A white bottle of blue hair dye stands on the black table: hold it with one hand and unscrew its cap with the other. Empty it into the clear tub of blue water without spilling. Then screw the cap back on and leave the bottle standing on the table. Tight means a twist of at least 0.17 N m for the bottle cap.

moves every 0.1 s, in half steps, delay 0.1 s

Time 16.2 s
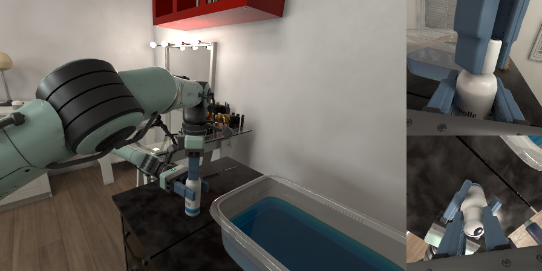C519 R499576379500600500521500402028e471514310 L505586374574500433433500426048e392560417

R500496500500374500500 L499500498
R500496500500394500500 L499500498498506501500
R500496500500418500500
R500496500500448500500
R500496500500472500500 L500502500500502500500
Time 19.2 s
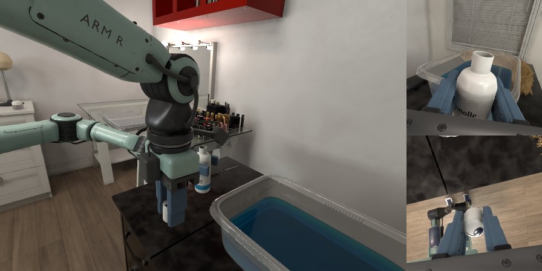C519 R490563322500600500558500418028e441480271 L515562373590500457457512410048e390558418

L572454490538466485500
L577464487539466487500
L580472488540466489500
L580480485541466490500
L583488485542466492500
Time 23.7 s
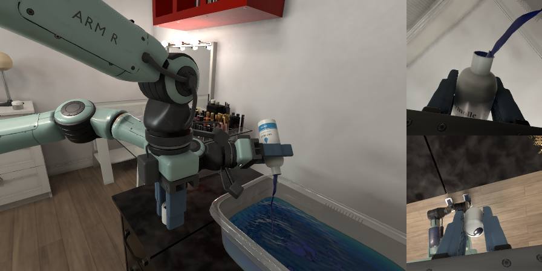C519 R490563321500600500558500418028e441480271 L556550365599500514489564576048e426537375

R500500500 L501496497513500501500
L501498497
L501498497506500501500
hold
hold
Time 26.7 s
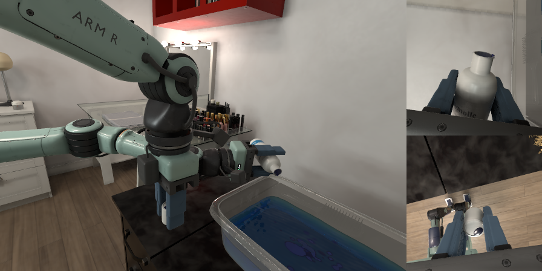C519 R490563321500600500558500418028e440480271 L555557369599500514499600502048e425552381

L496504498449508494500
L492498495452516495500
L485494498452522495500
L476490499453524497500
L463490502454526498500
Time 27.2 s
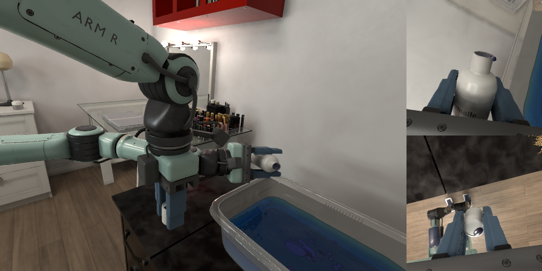C519 R490563321500600500558500418028e440480271 L554557369600500506502595469048e423557386

L453490504453526501500
L440494507453526501500
L431500510453526504500
L422510511454526506500
L418518512453528508500
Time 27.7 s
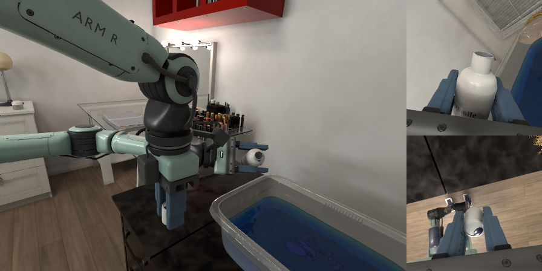C519 R490563321500600500558500418028e441480271 L545556369600500491495582443048e415559397

L418528512453528508500
L418536512454528510500
L422544511454526513500
R501500502 L424550510455526514500
R501500513500498500500 L425554509456526516500
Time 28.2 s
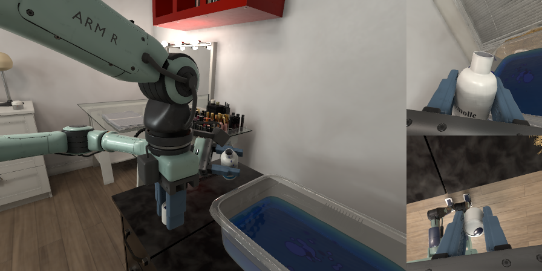C519 R490563321500600500558500418028e441480271 L528562372596500471476557422048e399565412

R505500530500494500500 L428558510456526516500
R509498563500486500500 L433560509457526518500
R514496593500480500500 L437560509456526521500
R518496621500474500500 L443560507457526522500
R521498638500470500500 L449556506460526523500
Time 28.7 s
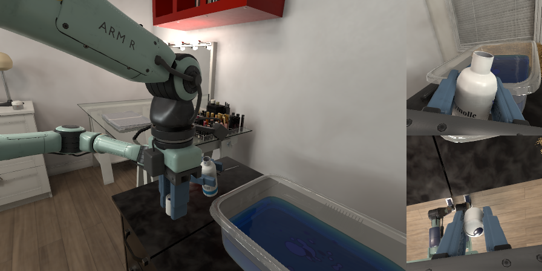C519 R492563331500600500563500423028e452487273 L514573374589500455457528414048e389566418

R521500650500468500500 L457552503463526523500
R522502651500468500500 L466548502466528521500
R522506651501468497500 L472540501477528517500
R522508647501470497500 L478532499486528511500
R517512631501472497500 L485522498494526506500
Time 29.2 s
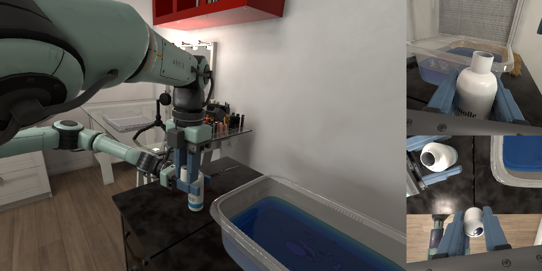C519 R496563357499600500577500436028e467500288 L507582374581500441441503419048e388563418

R514514612500478500500 L488516496498524501500
R511514581500482500500 L493512497500518500500
R507512557 L496510498
hold
hold
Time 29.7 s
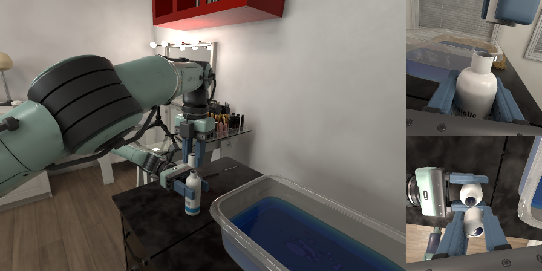C519 R499565377500600499586500449028e470513309 L505586374571500430430500429048e392561416

R500502504500498500500
R501500502
hold
hold
hold
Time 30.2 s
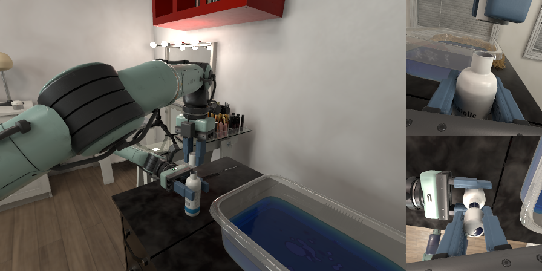C519 R499565379500600500587500450028e470514311 L505586374571500430430500429048e392561416

hold
hold
hold
hold
hold
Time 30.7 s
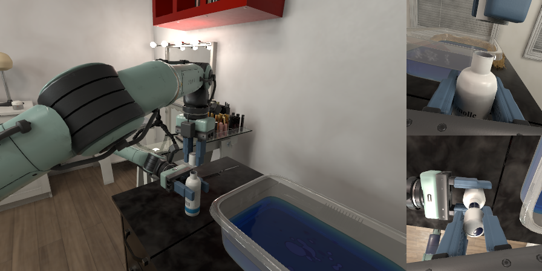C519 R499565379500600500587500450028e470514311 L505586374571500430430500429048e392561416

hold
hold
hold
hold
hold
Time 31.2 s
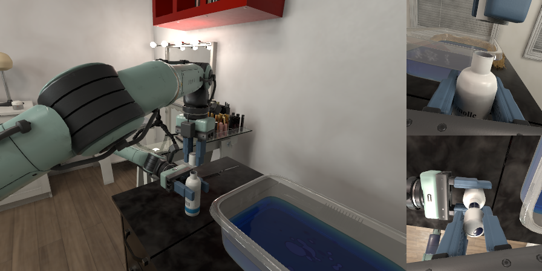C519 R499565379500600500587500450028e470514311 L505586374571500430430500429048e392561416

hold
hold
R500508500
R500518500
R500530500
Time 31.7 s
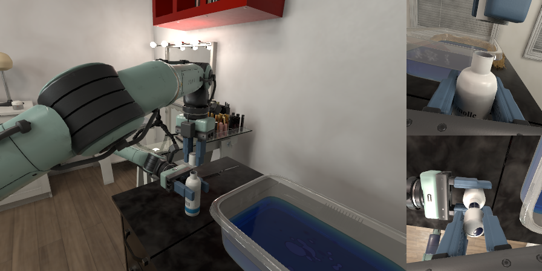C519 R499566379500600500587500450028e470514311 L505586374571500430430500429048e392561416

R500534500e512514493
R501534502
R500530500
R500524500
R500518500
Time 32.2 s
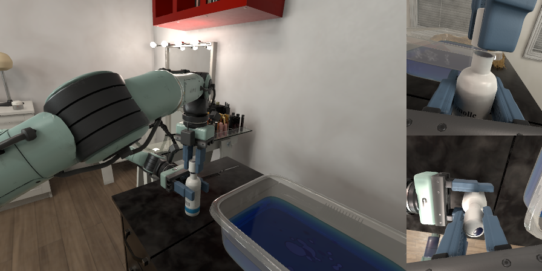C519 R499572379500600499587500450028e472516310 L505586374571500430430500429048e392561416

R500512500
hold
hold
hold
hold
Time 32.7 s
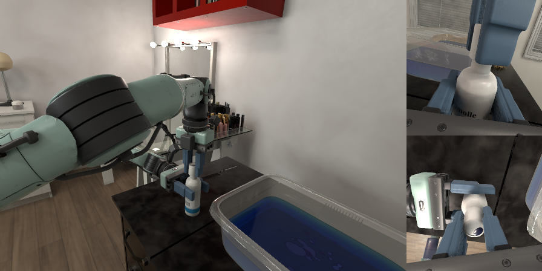C519 R499574379500600500587500450028e472517310 L505586374571500430430500429048e392561416

hold
R500508500
R500514500
R500518500
R500516500500502500500
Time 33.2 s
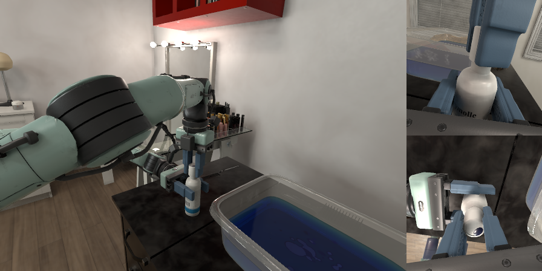C519 R499575379500600500587500450028e473517309 L505586374571500430430500429048e392561416

R500510500502516499500
R500506500500534500500 L500500500500498500500
R500504500500562500500 L501500502500496500500
R500504500500588500500 L501500502500492500500
R500504500500614500500 L504500502500490500500
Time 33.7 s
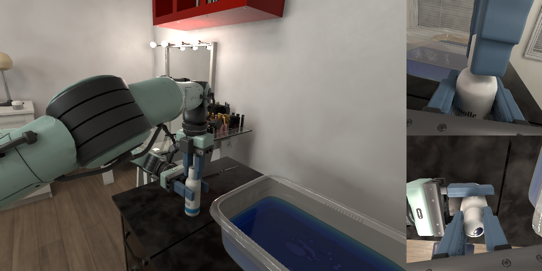C519 R499576379500600500579500438028e473517309 L505586374571500430430500429048e392561416

R500504500500632500500 L504500502500490500500
R500504500500642500500 L504500502500490500500
R500504500500648500500e492490505 L502500503500488500500
R500504500500648500500 L502500503500488500500
R500504500500650500500 L502500503500488500500
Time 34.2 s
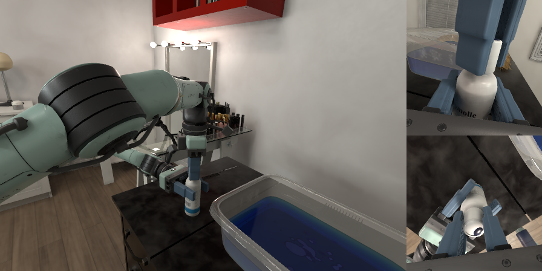C519 R499576379500600500497500400028e470514310 L505586374576500435435500424048e389563418

R500504500498650501500 L502500503500490500500
R500504500498650501500 L504500502500490500500
R500504500498648501500 L504500502500488500500
R500504500500648500500 L502500503500488500500
R500504500500648500500 L502500503500488500500
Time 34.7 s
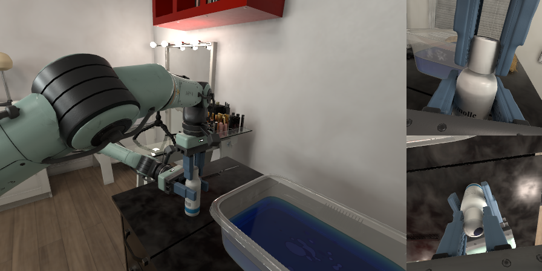C519 R499577379500600500415500448028e468511312 L506586375581500441441500419048e386565419

R500504500500650500500 L502500503500490500500
R500504500498650501500 L502500503500490500500
R500504500500650500500e491492508 L502500503500490500500
R500504500500650500500 L502500503500488500500
R500504500500650500500 L502500503500488500500
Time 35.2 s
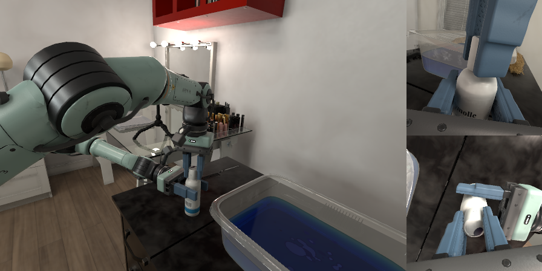C519 R499577379500600500406500533028e465509313 L506586375585500447447500415048e385568419

R500504500500648500500 L502500503500488500500
R500504500500648500500 L502500503500488500500
R500502500500648500500 L502500503500490500500
R500502500500650500500 L502500503500490500500
R500502500500650500500 L502500503500490500500
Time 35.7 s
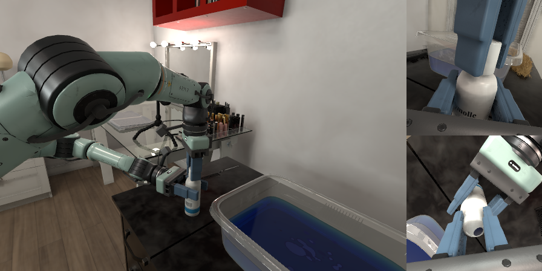C519 R499577379500600500485500599028e462507315 L506586376589500454454500411048e382574419

R498502501500650500500 L502500503500488500500
R498502501500648500500 L501500502500488500500
R498502501500648500500 L501500502500488500500
R500502500500648500500 L501500502500490500500
R500502500500646500500e489494509 L501500502500490500500
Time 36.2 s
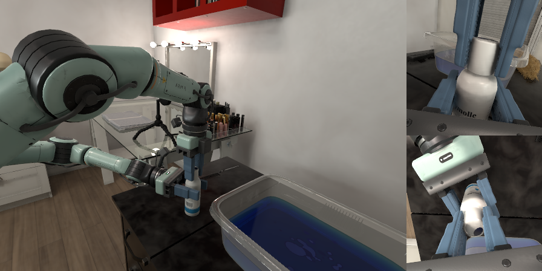C519 R499577379500600500575500566028e459505318 L506586376592500461461500408048e380580418

R500502500500638500500 L503500501500490500500
R500502500500628500500 L501500502500490500500
R500502500500606500500 L501500502500492500500
R498502501500584500500
R501502502500554500500 L501500502500494500500
